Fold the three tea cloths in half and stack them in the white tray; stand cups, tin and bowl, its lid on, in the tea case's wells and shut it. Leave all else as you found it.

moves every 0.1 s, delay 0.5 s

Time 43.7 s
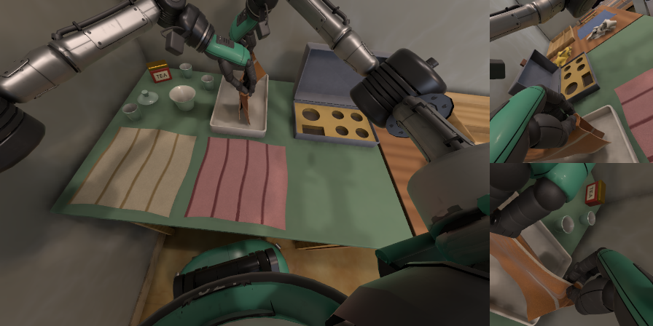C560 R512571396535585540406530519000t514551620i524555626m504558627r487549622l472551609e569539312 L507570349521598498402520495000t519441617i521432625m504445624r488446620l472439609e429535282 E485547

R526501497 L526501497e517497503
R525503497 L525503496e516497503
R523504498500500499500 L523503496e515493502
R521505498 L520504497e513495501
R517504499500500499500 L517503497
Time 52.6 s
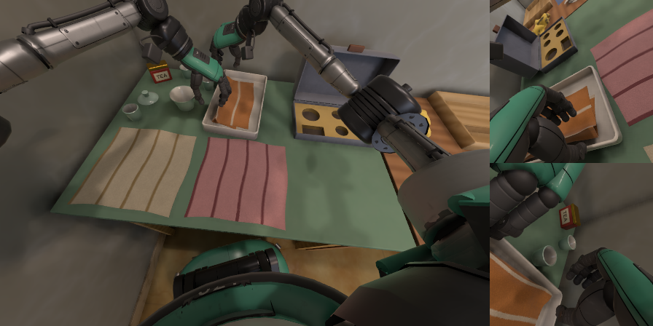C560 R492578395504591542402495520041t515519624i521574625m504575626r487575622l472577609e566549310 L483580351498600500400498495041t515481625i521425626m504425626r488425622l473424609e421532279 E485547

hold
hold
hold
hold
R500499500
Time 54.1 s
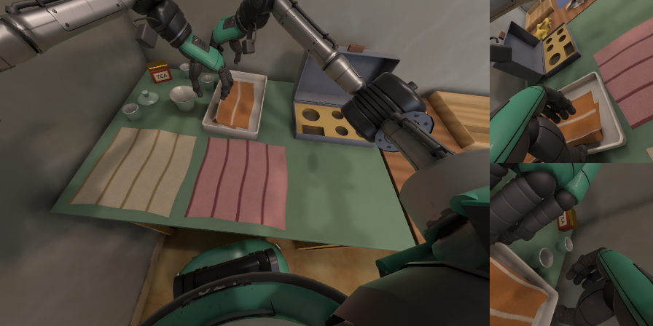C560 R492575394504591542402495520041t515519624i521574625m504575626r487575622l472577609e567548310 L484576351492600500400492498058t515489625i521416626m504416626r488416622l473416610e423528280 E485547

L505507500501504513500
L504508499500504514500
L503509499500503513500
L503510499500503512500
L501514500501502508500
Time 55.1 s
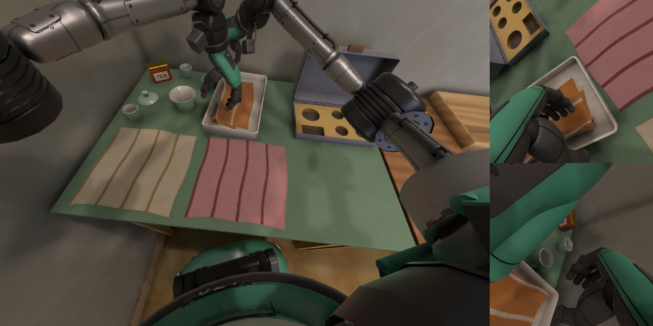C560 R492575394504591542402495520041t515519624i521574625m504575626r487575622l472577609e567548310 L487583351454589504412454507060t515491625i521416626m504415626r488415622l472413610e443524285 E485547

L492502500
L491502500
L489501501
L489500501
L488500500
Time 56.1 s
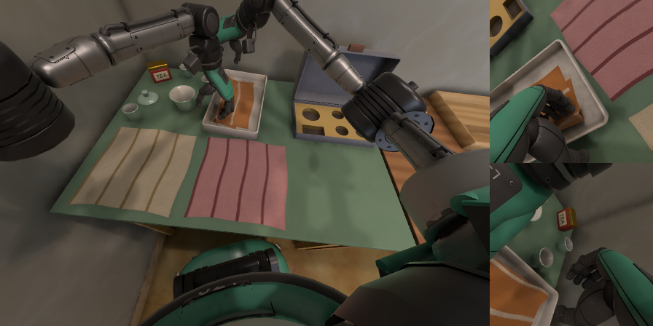C560 R492575394504591542402495520041t515519624i521574625m504575626r487575622l472577609e567548310 L479592352453588504412453508060t515491625i521416626m504415626r488415622l472413610e439531284 E485547

L495500500
hold
hold
hold
R499497498499500500500t500498500i500503500m500502499r500502500l500503500 L501492499500500498500t500497500i500502500m500503500r500503500l500501500
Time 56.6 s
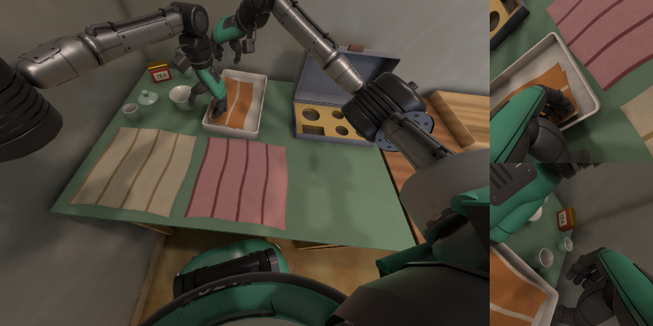C560 R492575394504591542402495520041t515519624i521574625m504575626r487575622l472577609e567548310 L475591352453588504412453508060t515491625i521416626m504415626r488415622l472413610e435531284 E485547

R498494496498500500500t500495500i500505500m500505499r500505500l500505500 L502484499500500497500t500495500i500504500m500505500r500505500l500503500
R496491494497500501500 L502477499500500495500i500504500
R496490493496500501500m500503500e498492503 L503476498499500493500t500495500m500502500r500505500l500507499
R495489493496499500500 L502474496499500491500t501484498i500508499m500504499r500505500l500507499
R496489494496499500500 L503474494499500490500t500497500i500502500m500502500r499500500l500501500
R494489493496498500500 L503475492499499489500t500503500i500499500m500500499r500498500l500497500e483494495
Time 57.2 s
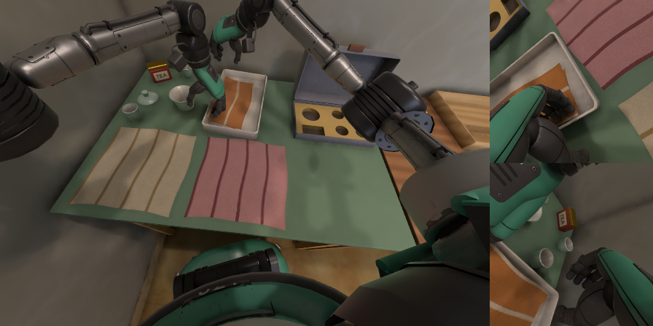C560 R491574394504591541402495520044t515517624i521577625m504576625r487577622l472579609e567547310 L475589352455589504411455508056t515489625i521418626m504418626r488417622l473414610e434530283 E485547

R495490494496498500500 L503477491499500489500m500499500e484495496
R495490494496498500500 L503480491499500491500i500498500m500499500e485497495
R496493495497499499500 L503485492499500493500e489499496
L502491495
L501497498499500498500
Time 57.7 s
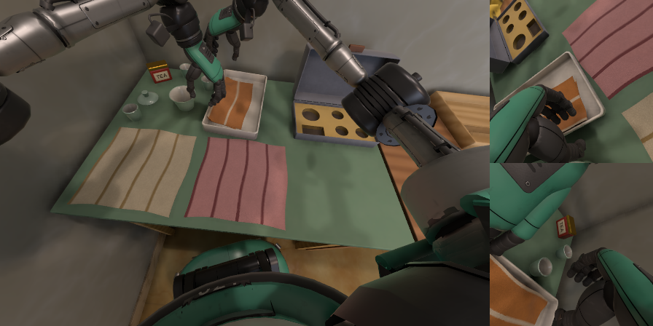C560 R489570390503594535402496519050t515514624i521579625m504579625r487580622l472582609e565544311 L477577350469595503405469509043t515481624i521423625m504422625r487421622l472419609e428527282 E485547

hold
L500500500
hold
hold
hold
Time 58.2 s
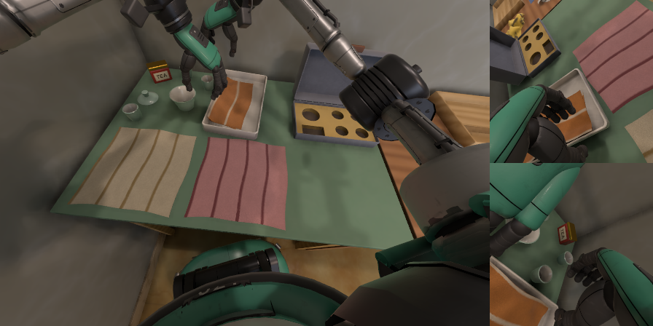C560 R487567389503595531402498517050t515514624i521579625m504579625r487580622l472582609e563542312 L478571347479598502403479509049t515485624i521421625m504421625r488420622l473418609e423526280 E485547

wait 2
B499497500
B495489500
L501499499 B490477500
R503498499500500501500 B486466500
B483457500
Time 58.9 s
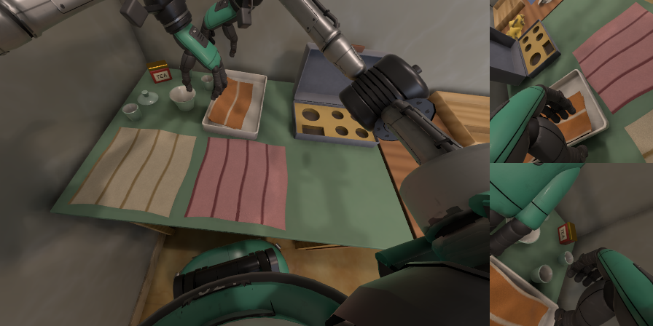C560 R487567389503595531402498517050t515514624i521579625m504579625r487580622l472582609e563542312 L478571347479598502403479509049t515485624i521421625m504421625r488420622l473418609e423527280 E485547

B481453500
B480453500
B482458500
B485466500
B490477500
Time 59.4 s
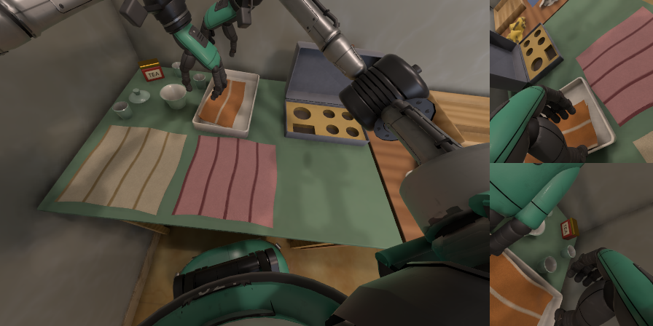C560 R487567389503595531402497517050t515514624i521579625m504579625r487580622l472582609e563542312 L478571347479598502403479509049t515485624i521421625m504421625r488420622l473418609e424526280 E485547

B496489500
hold
hold
hold
hold
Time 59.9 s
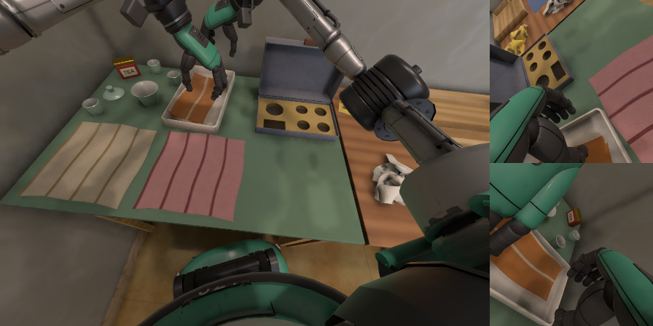C560 R487567389502595531402497517050t515514624i521579625m504579625r487580622l472582609e562542312 L478570347479598502403479509049t515485624i521421625m504421625r488420622l473418609e422527281 E485547

hold
hold
hold
hold
hold
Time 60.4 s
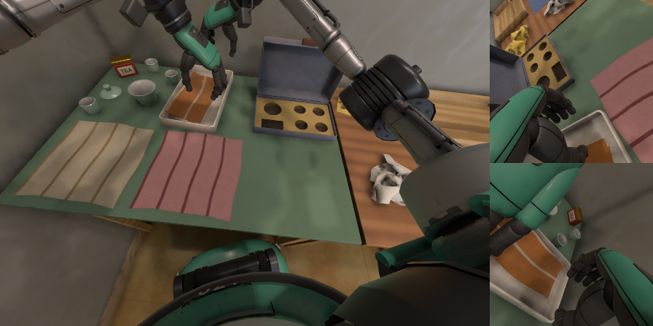C560 R487567388503595531402497517050t515514624i521579625m504579625r487580622l472582609e563542312 L478571347479598502403479509049t515485624i521421625m504421625r488420622l473418609e424526280 E485547

hold
R499500493499500500500 L499500492500500499500
R497500485498499500500 L497500485
R496500479498499500500 L496500479500500498500
R495500476498499500500 L496500476500500497500
R495502474497499500500 L496501473499500496500
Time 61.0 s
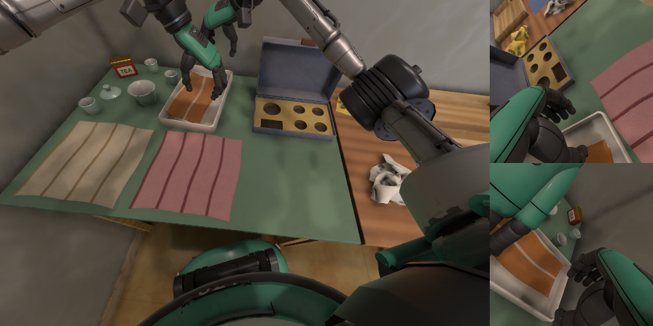C560 R487567389503595531402497517050t515514624i521579625m504579625r487580622l472582609e563542312 L478571347479598502403479509049t515485624i521421625m504421625r488420622l473418609e423526280 E485547

R495503472496499500500 L496502472499500497500
R495504471496499500500 L495503470499500497500e474504483
R494505469496499500500 L495503469500500496500e474504481
R494506468495498500500 L494504467499500496500e474505479
R493506467495498500500 L495504466499499496500
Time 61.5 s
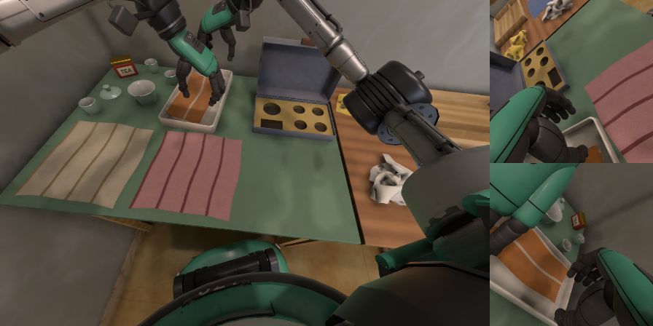C560 R486567380502596528401497516050t515514624i521579625m504579625r487580622l472582609e567545311 L477571338482598502402482509049t515485624i521421625m504421625r488420622l473418609e413529275 E485547

R494508467495498500500 L495506465499499496500
R493508467495499500500 L495506466499500496500
R494509467495499500500 L495507466499500496500
R494511467495499500500 L495508466499500497500
R494513468495499501500e507507495 L495509466500500497500
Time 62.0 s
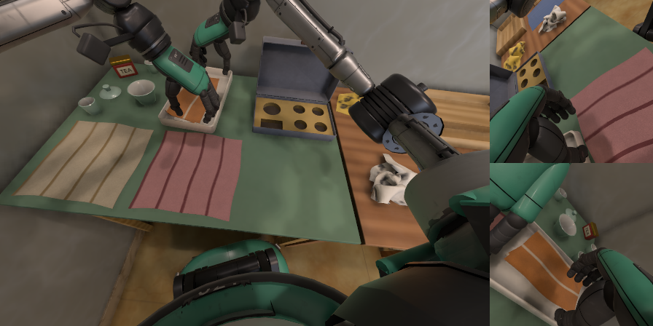C560 R483570364501598521401498514050t515514624i521579625m504579625r487580622l472582609e572549309 L475573323488599501401488509049t515485624i521421625m504421625r488420622l473418609e400532265 E485547

R493513469495499501500 L495511467
R494514471495499501500 L495512469499500498500
R494516471495499500500 L496513470499500498500e487502477
R495516474496499500500 L496514472499500498500e488501477
R495516475496499500500 L497514474500500498500
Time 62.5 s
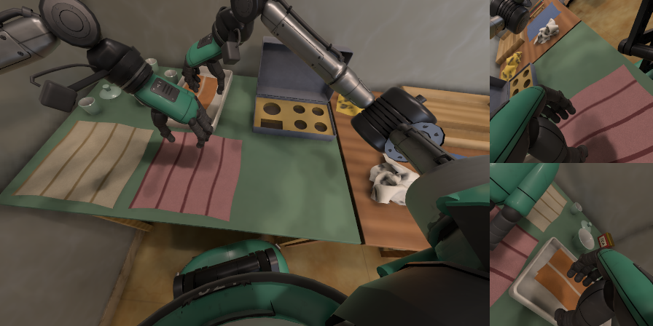C560 R480575347501599513401499512050t515514624i521579625m504579625r487580622l472582609e575553306 L473576306495600501401495508049t515485624i521421625m504421625r488420622l473418609e390535253 E485547

R496515477496499501500 L497513476499500498500
R496515479496499501500 L497512477
R496513482 L497511481500500499500
R497511485498500500500 L498510484500500499500
R498507491498500500500 L499506491
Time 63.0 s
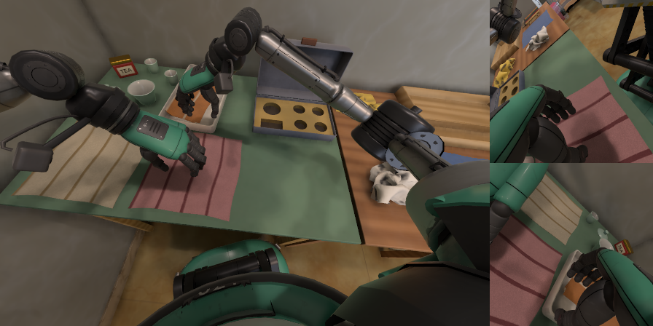C560 R477582333500600506401499510050t515514624i521579625m504579625r487580622l472582609e577558304 L471583291498600501400498508049t515485624i521421625m504421625r488420622l473418609e383537241 E485547

L500502496
hold
R500500500
hold
R500501499 L500501500
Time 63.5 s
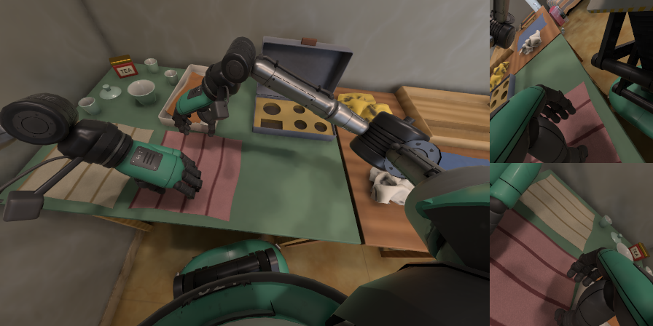C560 R475589323499600501400499509050t515514624i521579625m504579625r487580622l472582609e578562302 L469588281500600500400500508049t515485624i521421625m504421625r488420622l473418609e381538233 E485547

R500504499 L500504500
R500507499 L500507500
R500509499 L500509500
R501511499 L500510500
R501512499 L501511499
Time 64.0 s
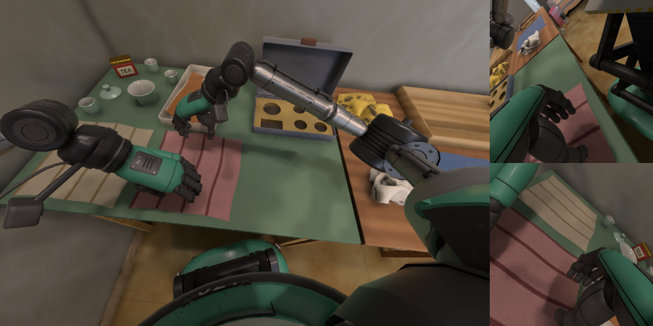C560 R475589323499600500400499509050t515514624i521579625m504579625r487580622l472582609e578562302 L469589281500600500400500508049t515485624i521421625m504421625r488420622l473418609e381538233 E485547

R501512500 L501511499
R500512499 L501511500
R500513499 L500512500
R500512499 L500511500
R500510499 L500510499
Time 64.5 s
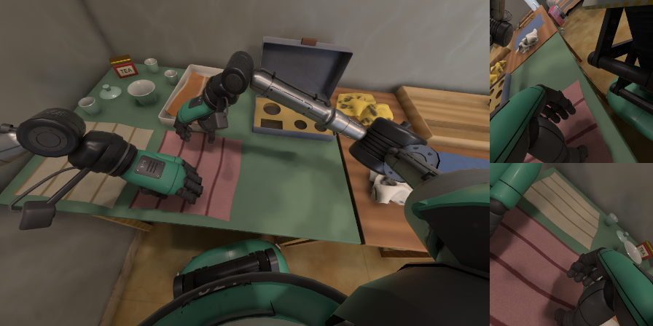C560 R475594322499600500400499509050t515514624i521579625m504579625r487580622l472582609e578564300 L469593281500600500400500508049t515485624i521421625m504421625r488420622l473418609e381540233 E485547

R501508499 L500508500
R501506499 L500506500
L500503500
hold
hold
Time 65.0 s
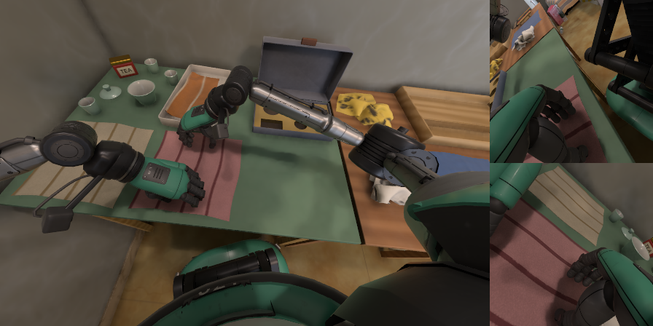C560 R475600322499600500400499509050t515514624i521579625m504579625r487580622l472582609e579566299 L470599280501600500400501508049t515485624i521421625m504421625r488420622l473418609e381542233 E485547

Rt500503500i500497500m500498500r500497500l500496500 Lt500497500i500503500m500503500r500503500l500503500
Rt500509500i500492500m500492500r500491500l500494500 Lt500491500i500508500m500508500r500509500l500509500
Rt500502500i500499500m500498500r500494500 Lt500492500i500503500m500502500r500506500l500506500
Rt501517497i500493499m500497499r500496499l500496500 Lt501477496i500511499m500505499r500504500l500504500
Rt503532492i500486497m500494498r500498499l500497500 Lt503464489i500520496m500509497r500502500l500502500
Rt504542486i499480495m500490498 Lt504461486i499523495m500511497r500503500l500503500
Rt503533487i499482495m500490498r500496500l500496500 Lt503475489i499523494m500511498r500506500l500506500
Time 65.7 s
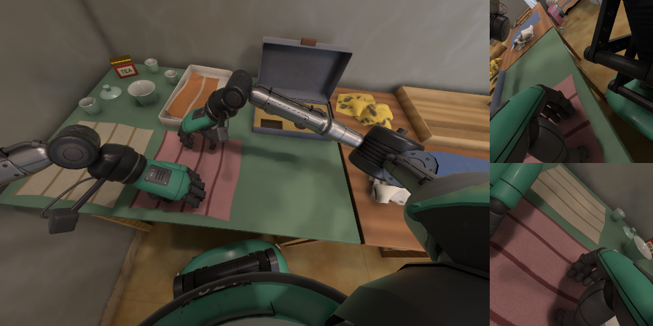C560 R475601322499600500400499509049t515515624i521578625m504579625r487579622l472580609e579566299 L470600281501600500400501508049t515486624i521422625m504422625r488421622l473420609e381542233 E485547

Rt502517493i499485496m500490499r500493500l500493500 Lt501490496i499514496m500509499r500508500l500508500
Rt500502501i500492498r500492500l500492500 Lt500499501i500509498m500506500r500507500l500507500
Rt498473510i501510504m500504503r501500500l501500500 Lt499505504i500506500m500503501r500506500l500506500
Ri501512504r500503500 Lt499509505i501503500r500505500l500505500
Rt498476507i501513503l500504500 Lt499510505i501502501r500505500l500505500
